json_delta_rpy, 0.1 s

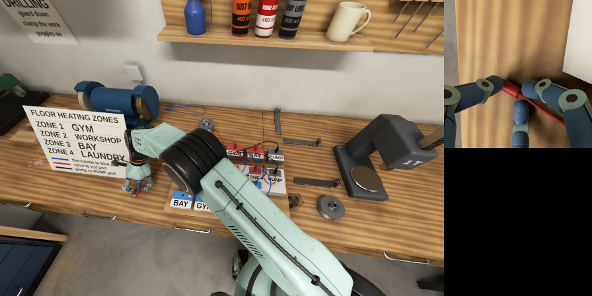R 245 609 18, -40 22 -89, 78 -43 -46, 21, tips 0 -27 147, 12 7 146, -11 10 145. Base. Camera 41 219 675, 57 7 -82, 13 -99 0

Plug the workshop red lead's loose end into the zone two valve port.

{"arm": {"grip": 0.00}}
